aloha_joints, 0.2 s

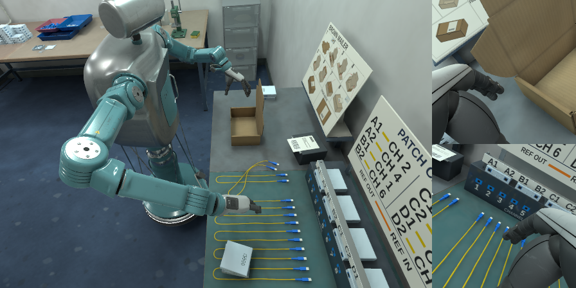R joints 25 101 -48 100 130 -19 -19, 435 -498 913, 7 27 -96, 100 -3 7, 96, tips 15 -12 123, 21 101 126, 5 106 125. L joints 30 47 -32 127 42 -71 41, 455 169 903, -1 -25 -97, -97 25 -6, 96, tips 15 12 123, 21 -106 124, 4 -106 125. Torso joints 293. Base. Camera 416 -858 1621, -7 68 -73, 100 2 -7
[0.526, 0.821, -0.559, 2.221, 0.727, -1.233, 0.719, 1.00, 0.015, 0.012, 0.123, 0.021, -0.106, 0.124, 0.004, -0.106, 0.125, 0.439, 1.762, -0.838, 1.737, 2.265, -0.336, -0.340, 1.00, 0.015, -0.012, 0.123, 0.021, 0.101, 0.126, 0.005, 0.106, 0.125, 0.293, 0.000, 0.000, 0.000]

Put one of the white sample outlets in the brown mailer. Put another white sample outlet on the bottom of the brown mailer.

[0.457, 0.866, -0.466, 2.189, 0.706, -1.205, 0.838, 1.00, 0.015, 0.012, 0.123, 0.021, -0.106, 0.124, 0.004, -0.106, 0.125, 0.508, 1.764, -0.936, 1.625, 2.384, -0.350, -0.393, 1.00, 0.015, -0.012, 0.123, 0.021, 0.106, 0.124, 0.005, 0.106, 0.125, 0.293, 0.000, 0.000, 0.000]
